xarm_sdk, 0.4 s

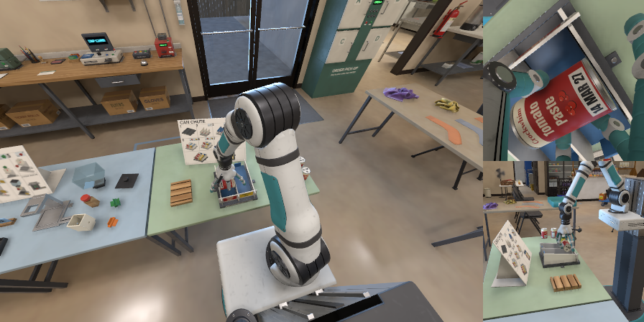R 489 123 120, 0 0 -100, 100 -1 0, 55, tips 0 -37 147, 89 -29 145, 20 29 146, -20 28 146, -89 -29 145. Base. Camera 16 168 879, 61 -16 -77, -26 -97 0
arm.set_servo_cartesian([489.0, 122.6, 119.9, 180.0, 0.0, 89.6])
arm.set_gripper_position(295)
arm.move_thumb(0.0, -36.8, 146.8)
arm.move_index(89.5, -29.0, 144.7)
arm.move_middle(20.2, 28.5, 146.2)
arm.move_ring(-20.5, 27.8, 146.0)
arm.move_little(-88.9, -28.6, 145.4)
base.move(0.0, 0.0, 0.0)

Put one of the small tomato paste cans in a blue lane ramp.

arm.set_servo_cartesian([489.8, 122.5, 102.1, 180.0, 0.1, 90.5])
arm.set_gripper_position(215)
arm.move_thumb(0.0, -25.7, 143.2)
arm.move_index(89.1, -28.9, 144.8)
arm.move_middle(21.2, 20.5, 144.2)
arm.move_ring(-20.9, 19.8, 144.0)
arm.move_little(-88.8, -28.5, 145.5)
